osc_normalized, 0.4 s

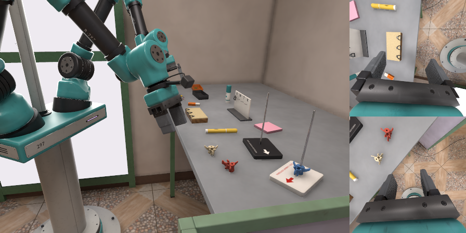R 684 -149 129, 44 -8 -89, -15 -99 1, 56. L 535 198 160, 44 -21 -87, -86 -39 -34, 94. Camera 888 -676 376, -33 87 -37, 93 36 0

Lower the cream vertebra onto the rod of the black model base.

[0.285, 0.389, -0.137, -0.165, -0.363, 0.006, -0.19, 0.000, 0.000, 0.000, 0.000, 0.000, 0.000, -1.00]
